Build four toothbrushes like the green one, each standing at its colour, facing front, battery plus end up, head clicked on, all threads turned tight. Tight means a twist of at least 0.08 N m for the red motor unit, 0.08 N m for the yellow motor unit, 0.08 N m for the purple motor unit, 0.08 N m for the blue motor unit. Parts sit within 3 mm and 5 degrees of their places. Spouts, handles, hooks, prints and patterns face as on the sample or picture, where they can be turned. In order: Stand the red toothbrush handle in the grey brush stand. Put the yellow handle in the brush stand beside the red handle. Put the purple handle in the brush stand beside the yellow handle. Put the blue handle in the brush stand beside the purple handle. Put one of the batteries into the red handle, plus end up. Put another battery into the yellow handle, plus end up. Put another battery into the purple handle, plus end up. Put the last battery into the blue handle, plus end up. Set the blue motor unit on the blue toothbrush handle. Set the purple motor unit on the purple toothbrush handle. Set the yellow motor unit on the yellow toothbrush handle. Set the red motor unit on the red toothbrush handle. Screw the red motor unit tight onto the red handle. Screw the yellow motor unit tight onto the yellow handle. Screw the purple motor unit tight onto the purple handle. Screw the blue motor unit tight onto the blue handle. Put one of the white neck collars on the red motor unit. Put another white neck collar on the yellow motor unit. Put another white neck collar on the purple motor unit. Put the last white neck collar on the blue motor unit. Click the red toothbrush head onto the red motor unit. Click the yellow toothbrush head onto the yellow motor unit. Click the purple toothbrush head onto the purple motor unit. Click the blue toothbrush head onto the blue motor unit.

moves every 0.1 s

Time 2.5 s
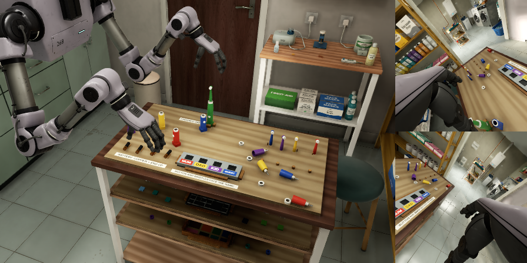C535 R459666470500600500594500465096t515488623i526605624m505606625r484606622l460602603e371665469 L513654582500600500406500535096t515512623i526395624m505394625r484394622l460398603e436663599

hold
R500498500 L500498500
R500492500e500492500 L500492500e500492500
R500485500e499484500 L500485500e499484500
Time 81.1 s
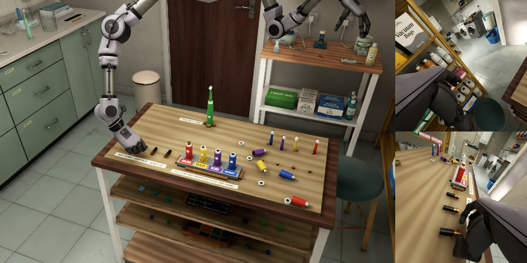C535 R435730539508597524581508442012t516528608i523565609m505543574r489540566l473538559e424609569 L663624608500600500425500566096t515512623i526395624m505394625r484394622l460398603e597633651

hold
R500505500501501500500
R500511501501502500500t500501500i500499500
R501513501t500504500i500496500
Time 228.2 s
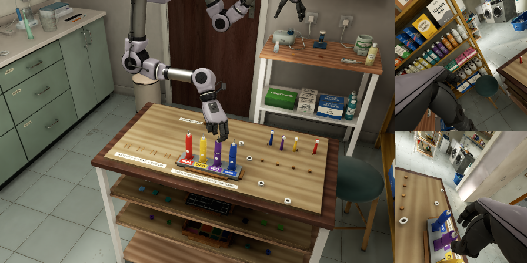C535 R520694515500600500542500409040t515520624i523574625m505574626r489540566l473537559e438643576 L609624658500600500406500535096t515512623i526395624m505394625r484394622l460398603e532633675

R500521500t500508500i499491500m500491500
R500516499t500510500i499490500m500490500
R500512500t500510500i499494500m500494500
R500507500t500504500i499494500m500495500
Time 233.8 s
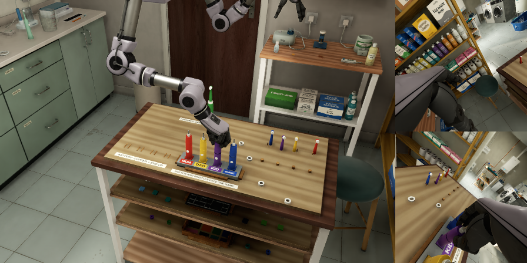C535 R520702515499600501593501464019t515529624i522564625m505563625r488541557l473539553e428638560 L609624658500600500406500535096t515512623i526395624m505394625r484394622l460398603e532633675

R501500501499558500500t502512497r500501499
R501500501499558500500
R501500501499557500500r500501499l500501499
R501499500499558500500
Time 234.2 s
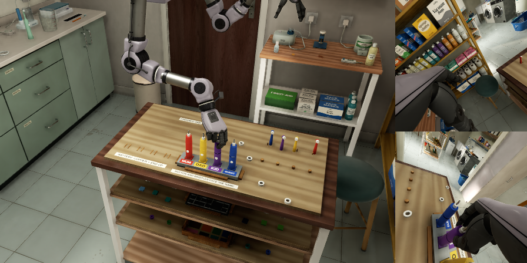C535 R520702515500600501538501408019t515529624i522564625m505562625r488542556l472540551e440643577 L609624658500600500406500535096t515512623i526395624m505394625r484394622l460398603e532633675

R502499500499557500500
R502500499500558501500
R501500499500558501500
R501499499500558501500
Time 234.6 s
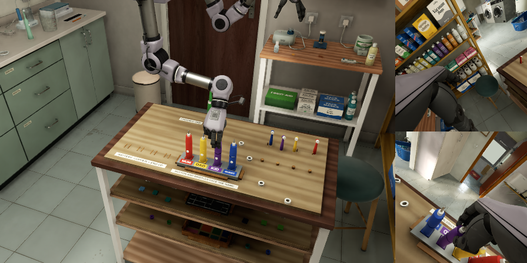C535 R521702515501600500460501409019t515529624i522564625m505562625r488543555l472540550e460644579 L609624658500600500406500535096t515512623i526395624m505394625r484394622l460398603e532633675

R500499500500557501500
R500499500500557501500t502508498i500496499m500496499
R500500499501557501500t500502500i500499500m500499500
R500499499501550501500t500499500i500501500m500501500
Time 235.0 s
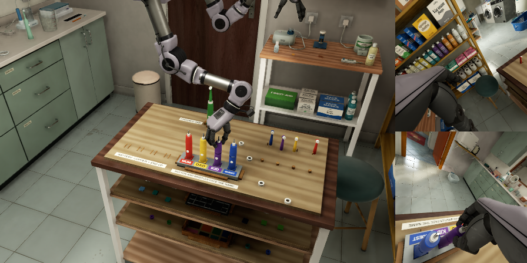C535 R521702515501600499406501466020t515528624i522564625m505563625r488543555l472540550e478640569 L609624658500600500406500535096t515512623i526395624m505394625r484394622l460398603e532633675

R500499500501530501500
R500500501501512501500t500499500i500501500m500501500
Ri500501500m500501500
Rt500497500i500504500m500504500
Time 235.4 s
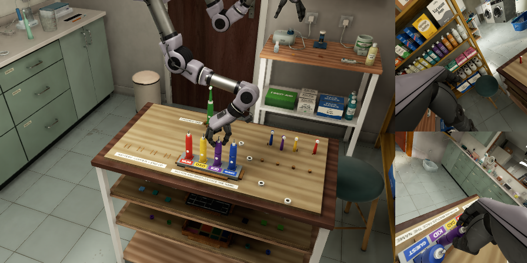C535 R521702515500600500400500492023t514527624i522565625m505565626r488543555l472540550e483637564 L609624658500600500406500535096t515512623i526395624m505394625r484394622l460398603e532633675

R500500500500497500500t501495500i500505500m500506500r500499504l500499503
R500500500500480500500t501497500r500499505l501497505
R500500500500459500500r500499505l501498506
R499501502500446501500i500501500r500499506l500499505
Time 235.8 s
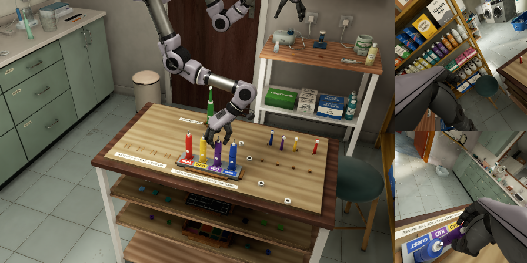C535 R521702515501600500406501466032t515523624i523570625m505570626r488541560l473538555e479639568 L609624658500600500406500535096t515512623i526395624m505394625r484394622l460398603e532633675

R499500502499442500500r500499505l500500504
R499500501499441500500r500499504
R499500500499443500500
R499500500499444500500
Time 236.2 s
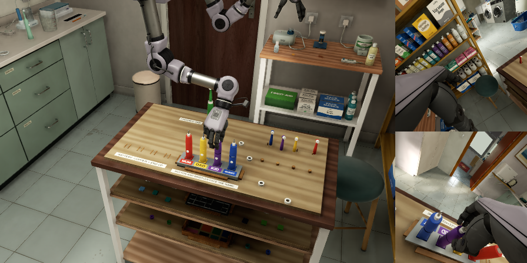C535 R521702515500600500460500408033t515523624i523571625m505570626r489540565l473538559e460644579 L609624658500600500406500535096t515512623i526395624m505394625r484394622l460398603e532633675

R499499501499443500500
R499499501500442500500
R500499500500443499500
R500499499500442499500
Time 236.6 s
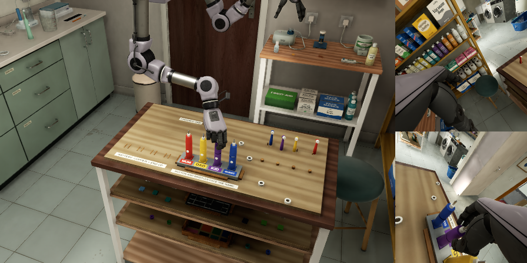C535 R521702515499600500538501408033t515523624i523571625m505570626r489540566l473538559e441644577 L609624658500600500406500535096t515512623i526395624m505394625r484394622l460398603e532633675

R499499500500442499500
R499499500500443499500
R499499499500442499500
R500500499501443499500
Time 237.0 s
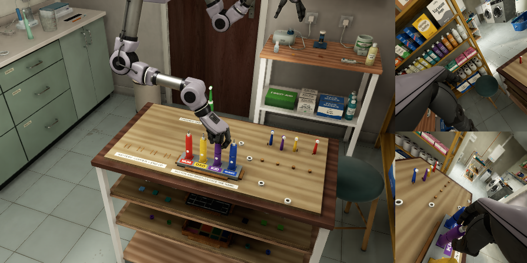C535 R520703515499600499593501463033t515523624i523571625m505570626r489540566l473538559e428638561 L609624658500600500406500535096t515512623i526395624m505394625r484394622l460398603e532633675

R500499499501442499500
R500499499501442499500
R500499500501443500500t500501500i500499500m500498500
R501498500501443500500t500505500i500495500m500494500
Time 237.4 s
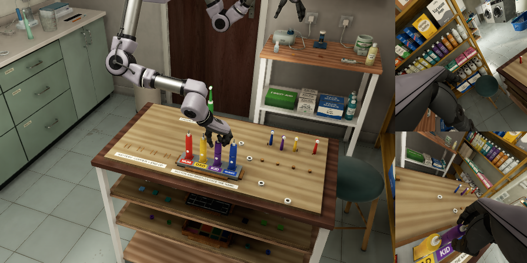C535 R520703515499600499591501542032t515523624i523570625m505570626r489540566l473538559e432632541 L608624658500600500406500535096t515512623i526395624m505394625r484394622l460398603e532633675

R502498500501445500500t500508500i499492500
R502498500502462499500t500505500i500495500m500494500
R501499501502483500500t500504500i499495500m500494500
Rt500503499i500498499m500498499
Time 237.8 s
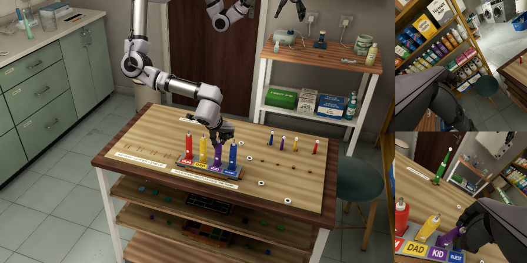C535 R520702515501600500557500582021t515528625i522564626m505564626r489540566l473538559e446631537 L609624658500600500406500535096t515512623i526395624m505394625r484394622l460398603e532633675

Rt500508498i500496499m500497498r500500499l500500499
R501500500500502500500t501513496i500495498m500496497r500500497l500500497
R500500500500520500500t501513496i500494498m500495497
R500500500500541500500t501513496i499493498m500493497r500500497l500500498
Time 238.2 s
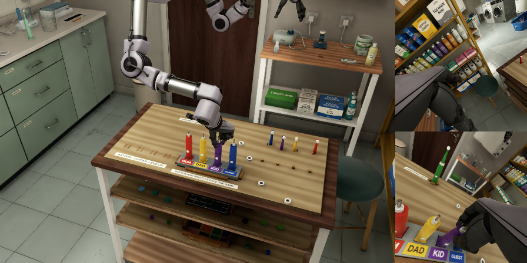C535 R521702515500600500565500576019t515530624i522564625m505564625r489540563l473538557e443631537 L609624658500600500406500535096t515512623i526395624m505394625r484394622l460398603e532633675

R498501501500553500500t501512497m500493498r500500497l500500498
R500500501500556500500l500500498
R501500502500558499500r500500497l500500498
R501500501500558499500
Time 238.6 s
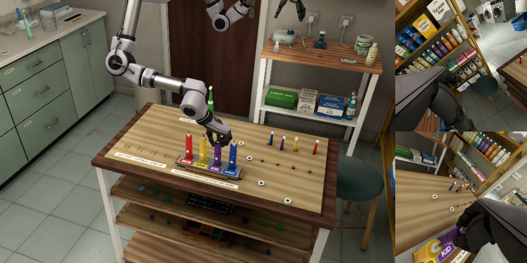C535 R520702515499600500599501510019t515529624i522563625m505563625r489540560l473538554e428633547 L609624658500600500406500535096t515512623i526395624m505394625r484394622l460398603e532633675

R501500502500558499500r500501497l500501498
R501499501499558499500
R501500501499558500500
R501500500499558500500r500501499l500501498
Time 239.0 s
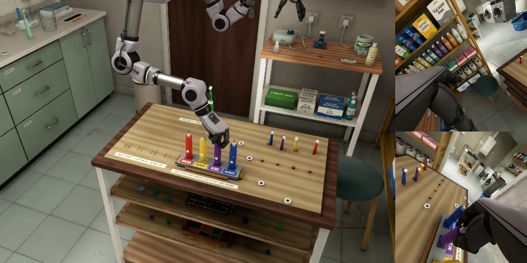C535 R520703515500600501576501435019t515529624i522563625m505563625r488541557l473539553e431641568 L608624658500600500406500535096t515512623i526395624m505394625r484394622l460398603e532633675

R501500500499558500500
R501500500499558500500
R501500500499557501500
R501500500499558501500
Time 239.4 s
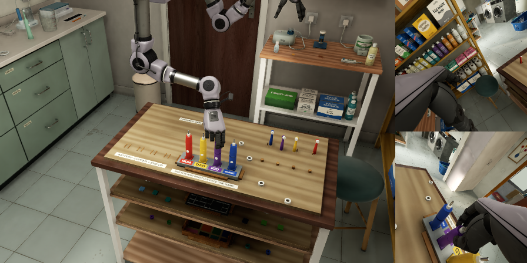C535 R521703515501600501505501400019t515529624i522563625m505563625r488542556l472539551e448644579 L609624658500600500406500535096t515512623i526395624m505394625r484394622l460398603e532633675

R501500500500557501500
R501500500500558501500
R500500499500558501500
R500500500500557501500t502510497i500495499m500495498r500501499l500501500
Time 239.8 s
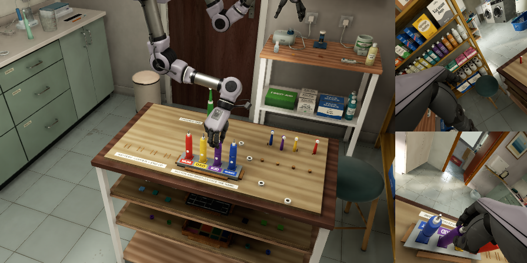C535 R521703515501600500432501426019t514529624i522563625m505563625r488542556l472539551e468643576 L609624658500600500406500535096t515512623i526395624m505394625r484394622l460398603e532633675

R500500499501559501500t501504499i500498499m500498499r500501500
R500500499501555501500t500499500i500501500m500501500r500499500l500499500
R500499500501537501500r500499501l500499500
R499499501501516501500t500499500i500501500m500501500
